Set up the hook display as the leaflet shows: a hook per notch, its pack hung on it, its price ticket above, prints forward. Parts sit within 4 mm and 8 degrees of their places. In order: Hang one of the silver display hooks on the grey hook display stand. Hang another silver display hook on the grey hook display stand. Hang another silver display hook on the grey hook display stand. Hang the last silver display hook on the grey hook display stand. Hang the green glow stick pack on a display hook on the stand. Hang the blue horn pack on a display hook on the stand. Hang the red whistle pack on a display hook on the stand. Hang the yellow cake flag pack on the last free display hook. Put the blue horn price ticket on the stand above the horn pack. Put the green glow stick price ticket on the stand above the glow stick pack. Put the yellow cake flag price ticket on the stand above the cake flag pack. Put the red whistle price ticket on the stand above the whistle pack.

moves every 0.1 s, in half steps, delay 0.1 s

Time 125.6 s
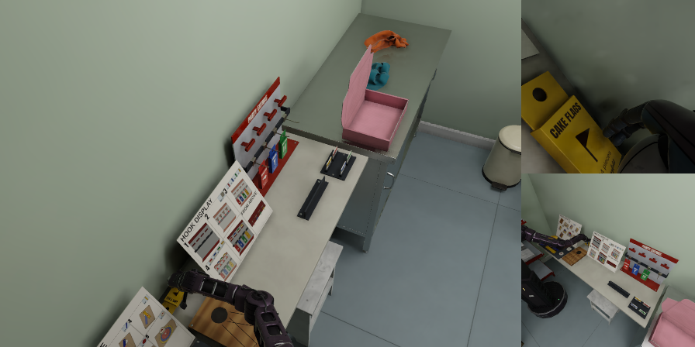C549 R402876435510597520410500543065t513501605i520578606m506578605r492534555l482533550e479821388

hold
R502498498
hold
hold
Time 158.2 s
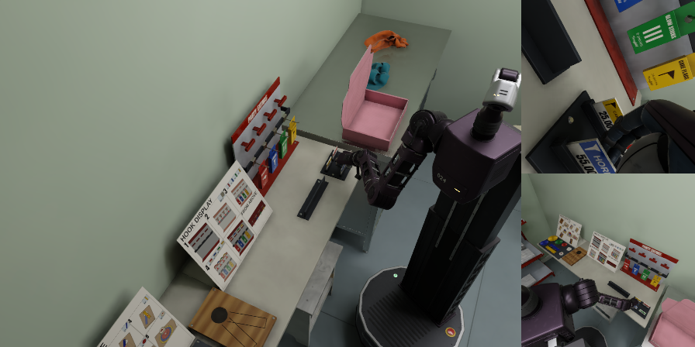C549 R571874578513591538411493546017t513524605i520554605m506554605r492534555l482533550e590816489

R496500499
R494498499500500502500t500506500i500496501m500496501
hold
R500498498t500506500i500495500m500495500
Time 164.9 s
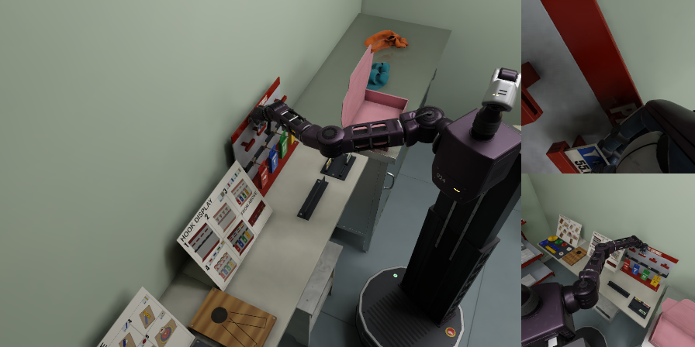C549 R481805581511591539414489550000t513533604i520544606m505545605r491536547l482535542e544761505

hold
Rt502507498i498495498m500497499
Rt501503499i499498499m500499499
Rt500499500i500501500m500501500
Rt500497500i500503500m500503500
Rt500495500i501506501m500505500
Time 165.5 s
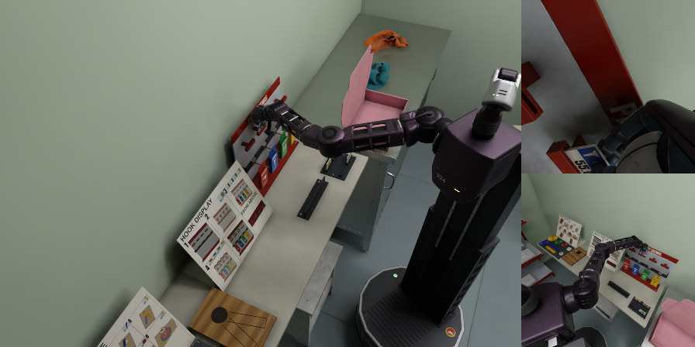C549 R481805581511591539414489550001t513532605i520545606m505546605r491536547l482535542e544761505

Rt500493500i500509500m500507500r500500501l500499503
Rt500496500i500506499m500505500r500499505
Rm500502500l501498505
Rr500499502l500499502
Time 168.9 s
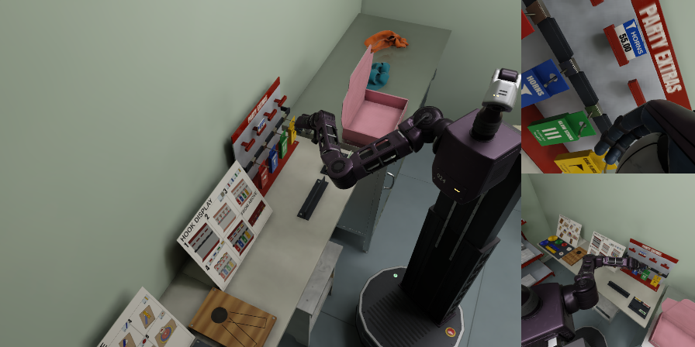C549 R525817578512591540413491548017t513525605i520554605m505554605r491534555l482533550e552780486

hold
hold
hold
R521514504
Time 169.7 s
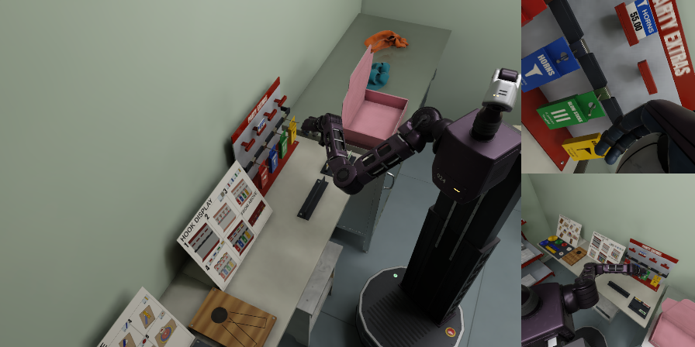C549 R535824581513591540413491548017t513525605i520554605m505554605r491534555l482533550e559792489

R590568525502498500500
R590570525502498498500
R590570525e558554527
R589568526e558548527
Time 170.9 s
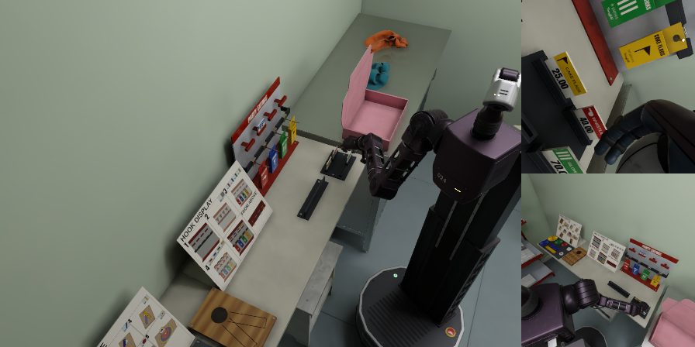C549 R579867595514590541412493546017t513525605i520554605m505554605r491534555l482533550e594820502

R500534498
R500518498
hold
hold
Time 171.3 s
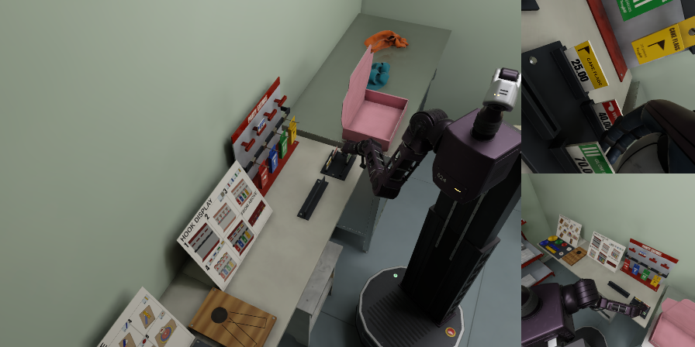C549 R579874595514590542412493546017t513525605i520554605m505554605r491534555l482533550e597821504

hold
hold
hold
R497498496
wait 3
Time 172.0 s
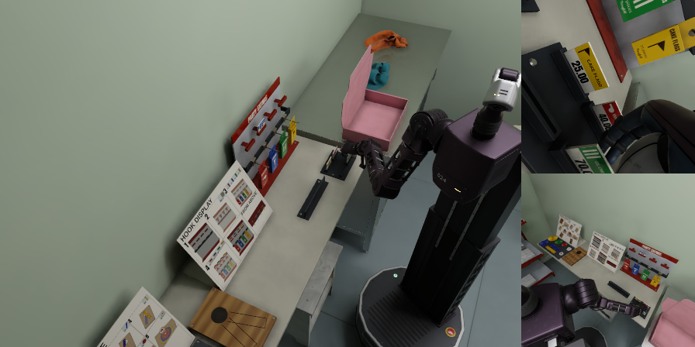C549 R579874595514590542412493546017t513525605i520554605m505554605r491534555l482533550e597821503

Rt500506500i500496500m500495500
hold
Rt500506500i500496500m500495500
Rt500506500i500496500m500494500
Rt500505500i500496500m500494500
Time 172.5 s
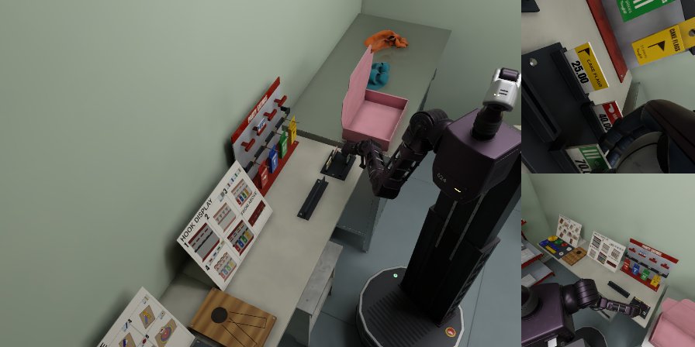C549 R579874595514590542412493546006t513531605i520550605m505549606r491534555l482533550e597821503

Rt500505500i500495500m500494500
R500490498t500501499i500495500m500499499
R500474498t500501499i500495500
R500456498t501508497i499499499m499496498
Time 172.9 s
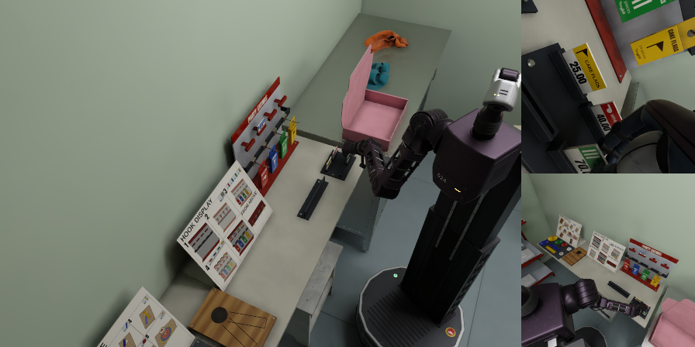C549 R579872595514590542412493546001t513532605i521545606m506546606r491534555l482533550e597820503

R498442498t501514496i498498498m499493498r500500498l501500498e476492494
R487430496502500500500e464488495
R469422496t501512496i499496498r500500498
R448420496502500498500t501510497i499494498m500494497r500500498l501500498
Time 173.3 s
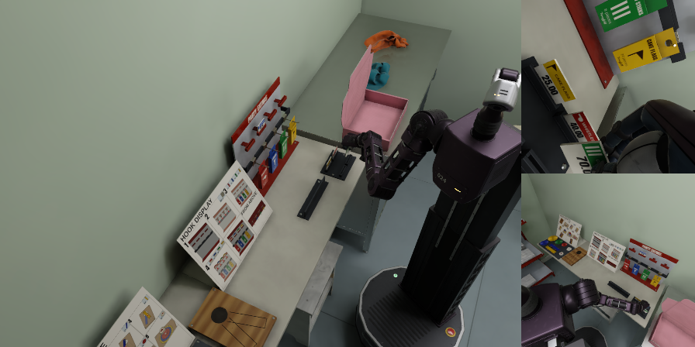C549 R577860595514589542412492546000t513535605i520547605m505545606r491534553l482533549e592819502

R432422495504500497500r500500498
R424424494r500500498l500500498e434464495
R424426494504500499500e432458495
R424426494504500499500t500511496i499495498r500500498l500500498e436456496
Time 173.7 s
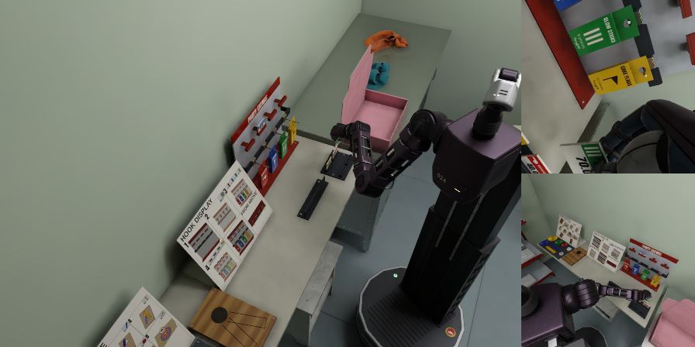C549 R563844594516588544412493546000t513534605i520546605m506545606r492534551l482533546e581813500

R424426494506500499500e440454497
R424426494
R422424495504500499500r500501498l500501498
R424426494504500497500
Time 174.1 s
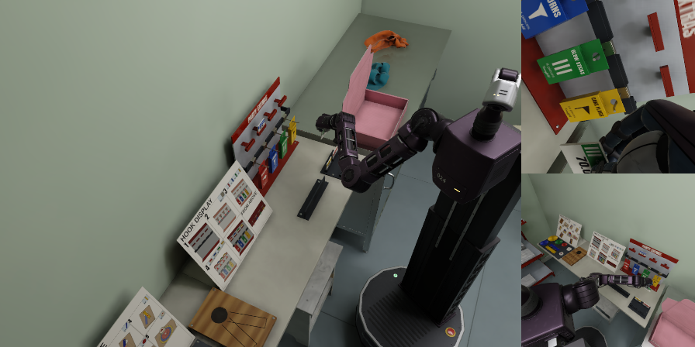C549 R547828593516587546411492546000t513534605i520546605m506545606r492534550l482533545e568804499

R424426494506498499500
R424426494506498499500
R424426494r500501499l500501499
R424428494504500499500e458438504
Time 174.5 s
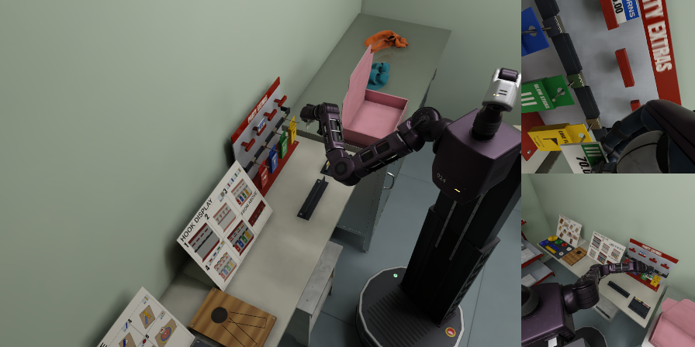C549 R530813593518585549411492545000t513534605i520546605m506545606r492535548l482534543e558793499

R422428497
R419434502504500499500
R418446508504500499500
R420462518
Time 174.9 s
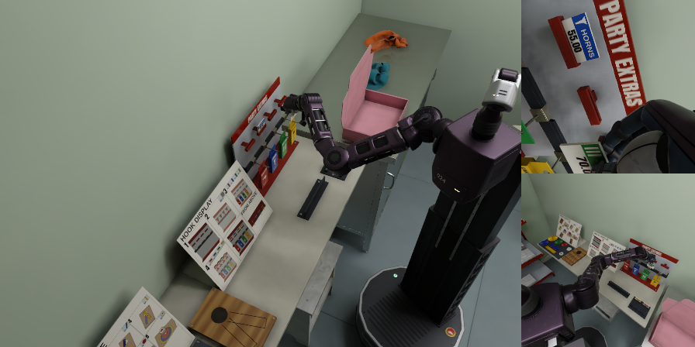C549 R513799593519584551411492545000t513534605i520546605m506545606r492536547l482535542e550781501

R422480527
R427496533
R437508533500498502500
R456516523
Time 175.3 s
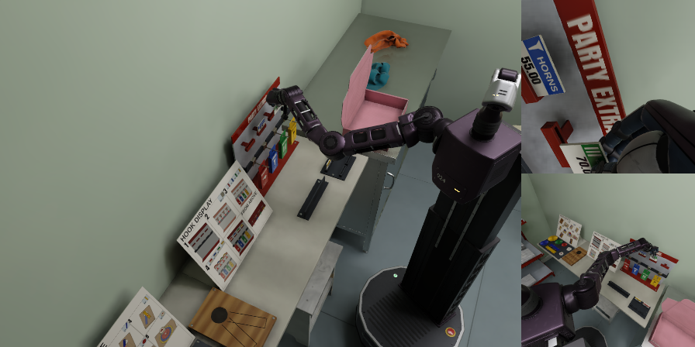C549 R497796599519583552411492546000t513534605i520546605m506545606r492536547l482535542e547773511

R476524511
R494524501
hold
hold
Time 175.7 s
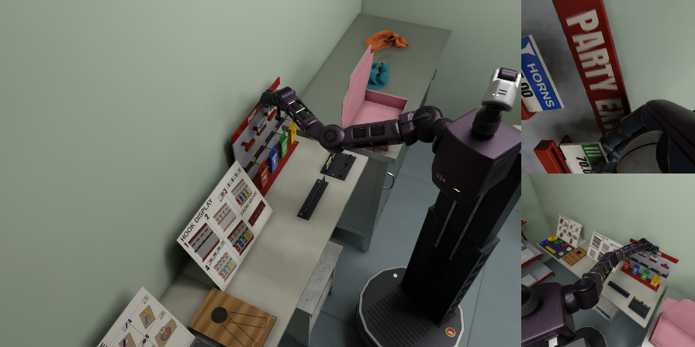C549 R492800602519583552411492545000t513534605i520546605m506545606r492536547l482535542e548772518

hold
R502500500
hold
R504498499501496496500
R506498499500488490500
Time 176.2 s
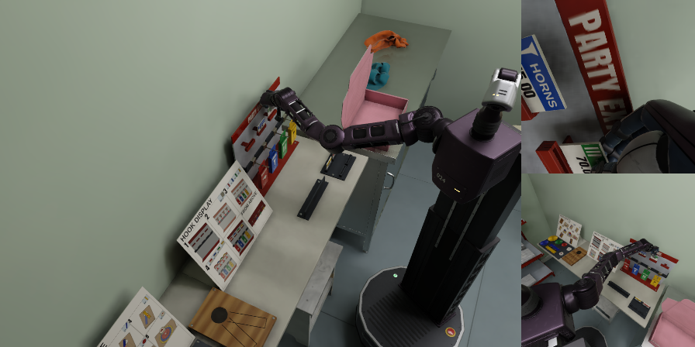C549 R492801602518583552411492545000t513534605i520546605m506545606r492536547l482535542e548772518

R506500499500486488500t499510496
R506502499
R504504499
R504506499
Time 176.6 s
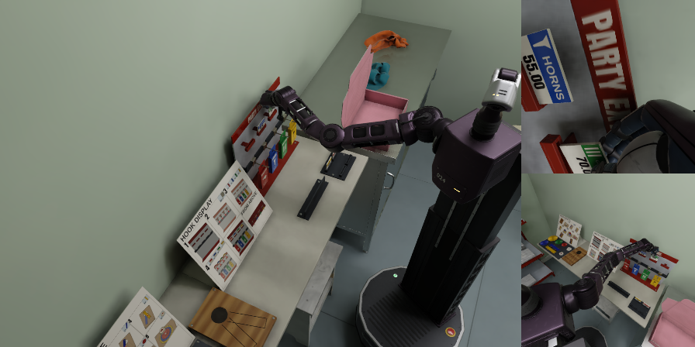C549 R492801602520582554408498538000t512534605i520546605m506545606r492536547l482535542e548772520

R504506497
R502504498
R501502496
R501500494498500500500
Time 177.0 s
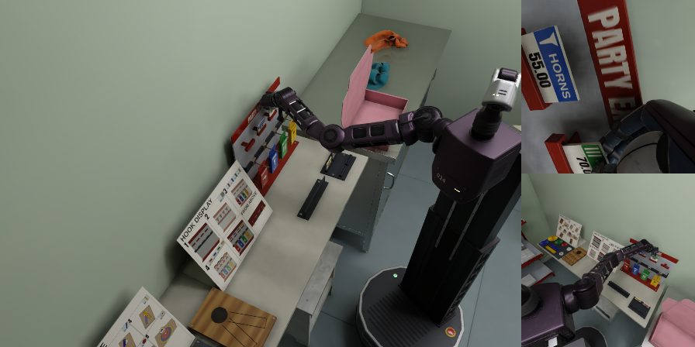C549 R492802602520582553408497538000t512534605i520546605m506545606r492536547l482535542e548772520

R501500494496500503500
R504500497493498503500
R505502503489498506500
R505504505489500506500
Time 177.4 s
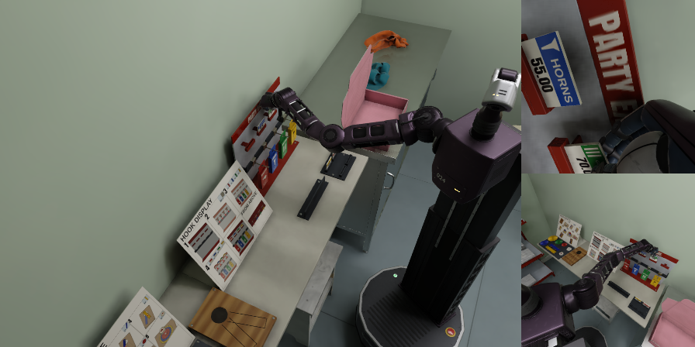C549 R492803601519584551407497538000t512534605i520546605m506545606r492536547l482535542e548772520

R505504505489500504500
R505504503490500502500
R504504501
R504500499498500500500
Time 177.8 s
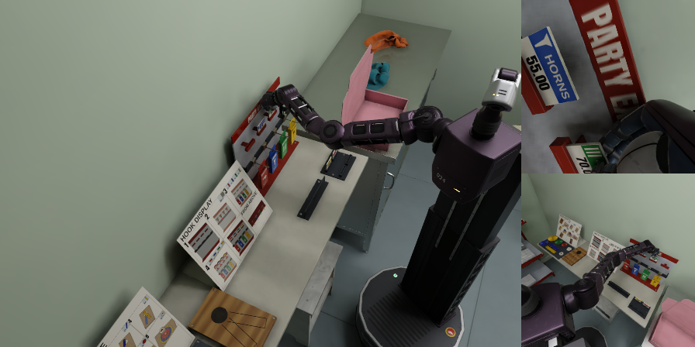C549 R492804602516588544407498538000t512534605i520546605m506545606r492536547l482535542e548770523

hold
hold
hold
hold
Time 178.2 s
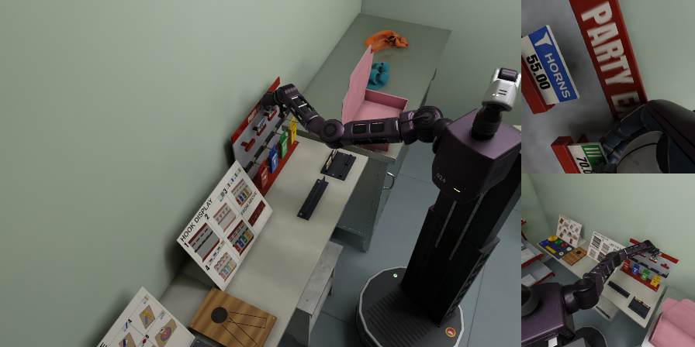C549 R492805602516589544407498538000t512534605i520546605m506545606r492536547l482535542e548770523

hold
R506500499
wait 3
Rt500505499i500498500m500497499
Rt500499500i500499500m500499500
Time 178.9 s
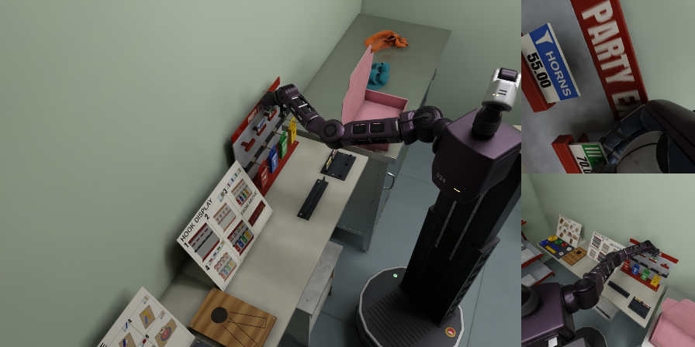C549 R493805602516589544407498538000t512534605i520546605m506545606r492536547l482535542e548770523

Rt500498500i500502500m500502500
Rt500496500i500505500m500504500
Rt500493499i501508499m500509499r500500501l500500501
Ri500506500r500499504l501498504
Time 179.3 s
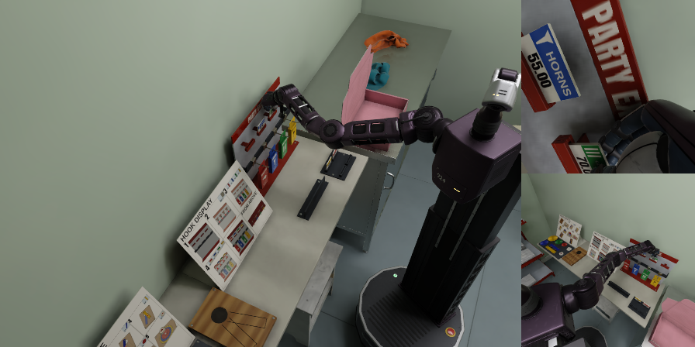C549 R493805602516589544407498538004t513531605i520548605m506547606r492536547l482535542e548770523

Rt500496500i500502500m500504500r500499503l500499503
Rt500499500r500499505l500499505
R502484500m499502500r500499504
R502462500m499502500r500499504l501499503
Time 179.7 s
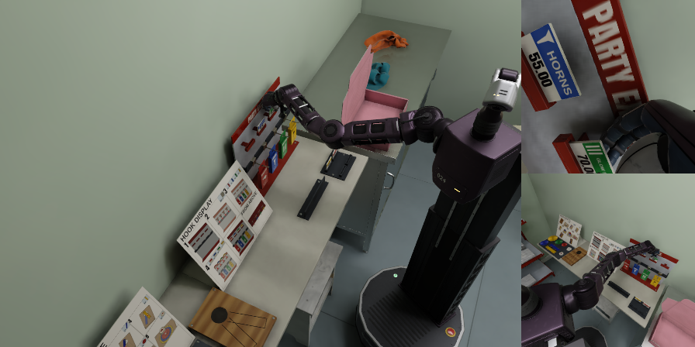C549 R493805602516589544407498538014t513525605i520553605m506552605r492535551l482534546e548770523

R518454490r500500502l501500502e488478482
R546464475m500504501
R574486459t500499500i500502500r500500501l500500501
R592504451
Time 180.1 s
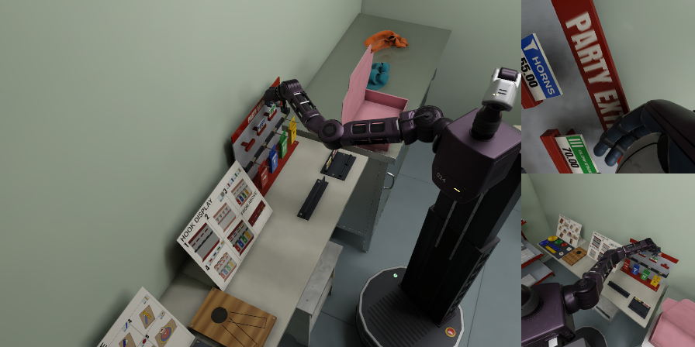C549 R497798601515589544407498538015t513526604i520553605m505554605r492534555l482533550e546768518

R598530457500502498500
R590556468500504500500
R582578480500504500500
R575590487500504500500
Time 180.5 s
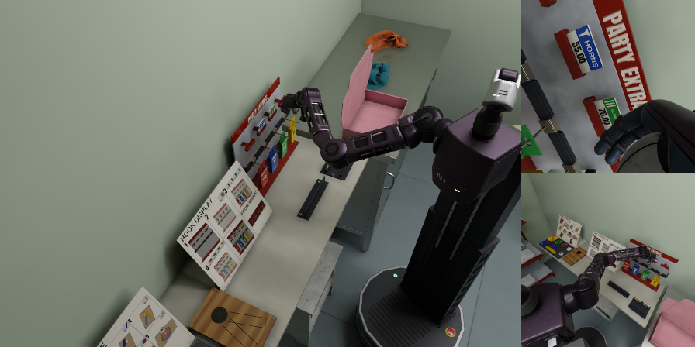C549 R515803592515589544408497538017t513525605i520554605m505555606r492534556l482533550e549777504

R569594489502506500500
R567592489e539558478
R567592489502504500500
R567592489500504502500
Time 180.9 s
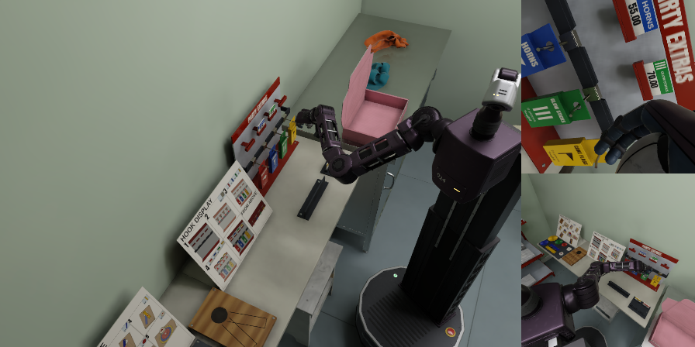C549 R529822590516588544409496541017t513525605i520554605m505555606r492534556l482533550e557791498

R567592489500504502500
R567592489502504502500
R567594489502504502500e559550487
R565592487502504502500
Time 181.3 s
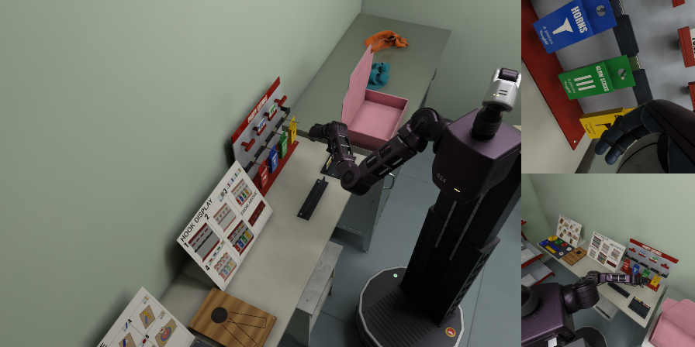C549 R543842588516588545410494544017t513525605i520554605m505555606r492534556l482533550e568804495

R555588489500504502500
R541582492
R524570495500502500500
R511562496
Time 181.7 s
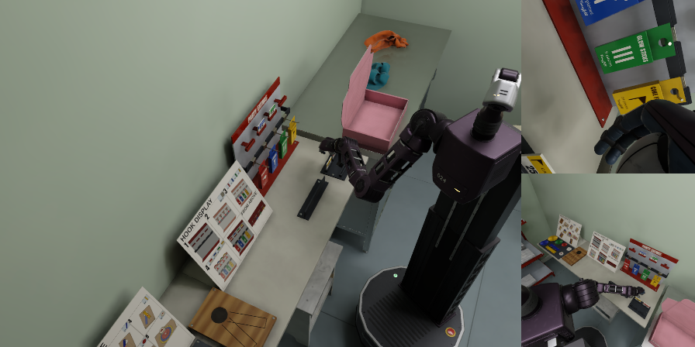C549 R554860587516588545411493546017t513525605i520554605m505555606r492534556l482533550e580812494

R504554497
R502542498e511508512
R500526498e504504509
Re501500504
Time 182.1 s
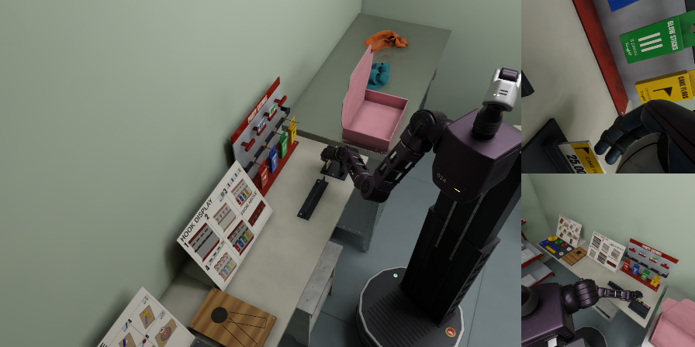C549 R555872586517588545412493546017t513525605i520554605m505555606r492534556l482533550e585815496

hold
hold
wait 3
R498500498
hold
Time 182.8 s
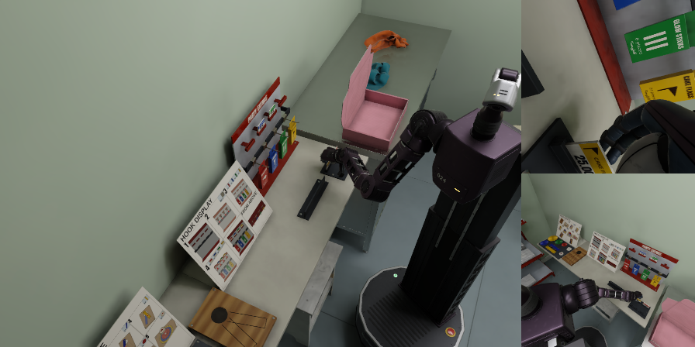C549 R555873586517588545412493546017t513525605i520554605m505555606r492534556l482533550e585815496

hold
hold
R500498498502500502500
Rt500505500i499495500m500494500
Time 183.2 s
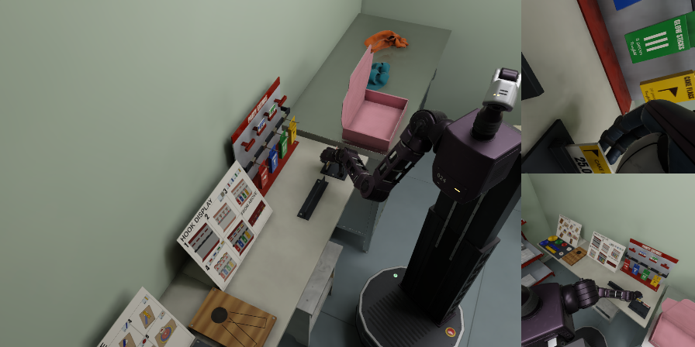C549 R555874586517588545412493546017t513525605i520554605m505555606r492534556l482533550e585815496

R500500498
Rt500505500i500495500m500494499
Rt500505500i500495500m500494499
Rt500505500i500495500m500494500
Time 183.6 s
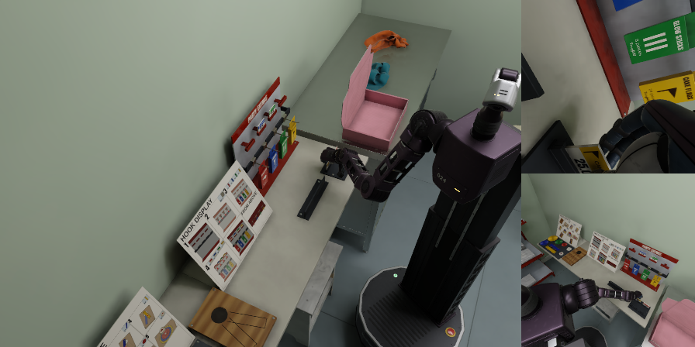C549 R555874586516587546412492546007t513530605i520549605m505548605r492534556l482533550e585815496

Rt500505500i500494500
R502496498t500501500i500496500m500499500
R502480498t501506498i499498499m500498498r500500499l500500499
R500462498t501510496i499497498m500496497r500500497l500500498
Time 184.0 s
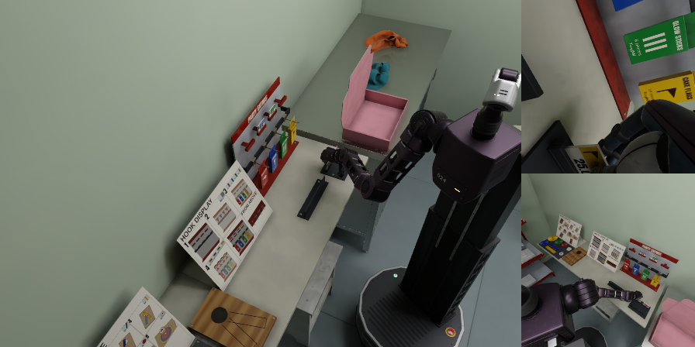C549 R555873586516587546412492546001t513531605i520545606m505545606r492534556l482533550e585815496

R500444498i499498498l501500498
R496430501t501510497i499495498m499494498l501500498e473484489
R486416511502500500500r500500498l501501498e459476500
R474410521r500500498e449470512
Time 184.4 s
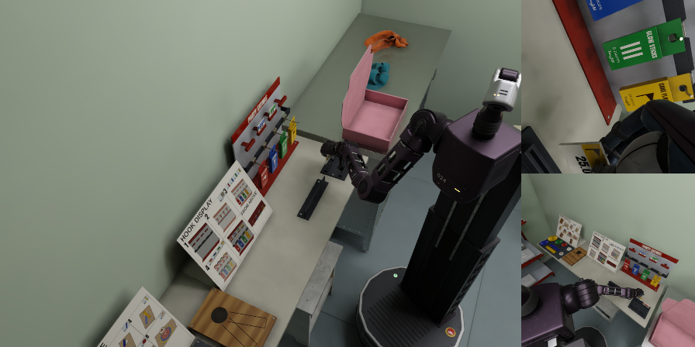C549 R554861587516587546412492546000t513533604i520545605m505545605r492534553l483533548e582813494

R463406532504500499500r500500498l500500498e443464523
R458406537506500499500e443460530
R457406539506500497500r500500498l500500498e444456535
R457404539506500497500e446454539
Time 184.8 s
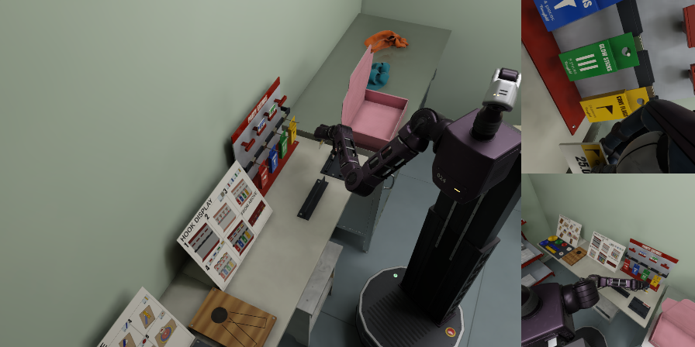C549 R546841594517586549411492546000t513533605i520545605m505544606r492534551l482533546e571806497

R455404539e449452541
R454404537504500499500t500510496r500501498l500501499e453448542
R454404537506500499500e457446541
R456406537506500499500
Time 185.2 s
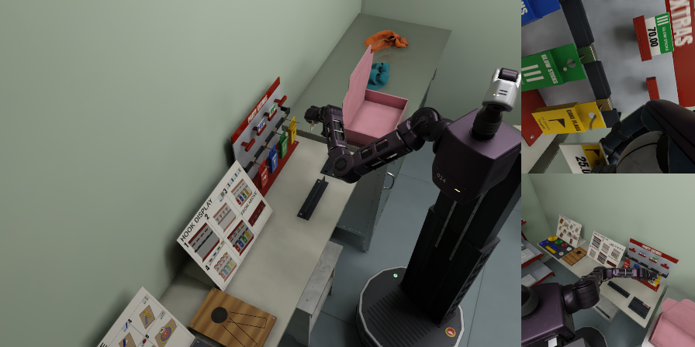C549 R536822602518584551411492545000t513533605i520545605m505544606r492534548l482534544e560796505

R455408539506500499500
R453408540506500499500r499501499l500501499
R447418541504500499500
R439432542504500499500
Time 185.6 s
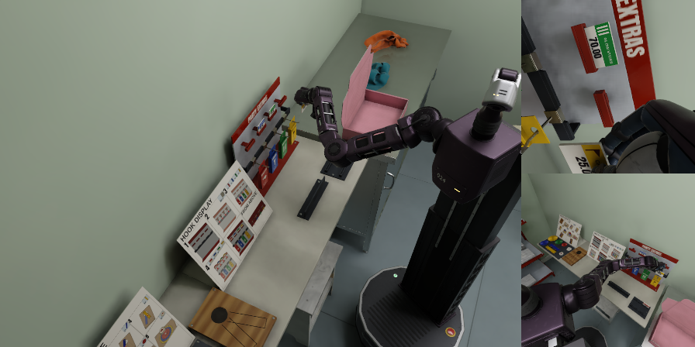C549 R526803611520582554411491545000t513533604i520545605m505544606r492535547l482535543e553785514

R431456542
R424478541
R430496536
R439508530
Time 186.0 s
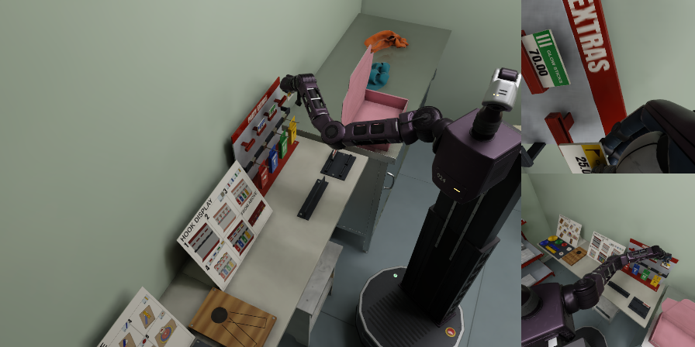C549 R511795620521581555411492546000t513533604i520545605m505544606r491535547l482535543e550774526

R461520518
R483528505
R495520497
hold
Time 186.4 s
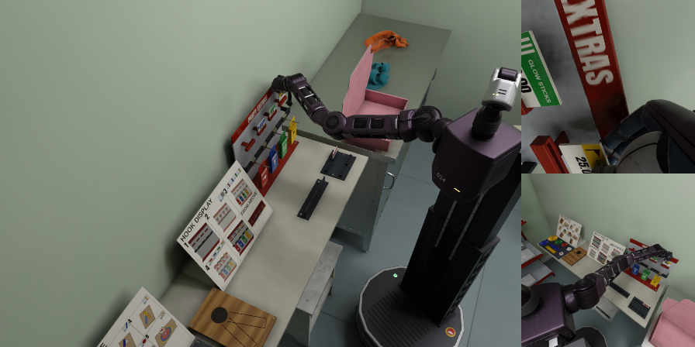C549 R504800624520581555411491545000t513533604i520545605m505544606r491535547l482535543e552771534

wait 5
R504498497
hold
hold
R504500497504496497500
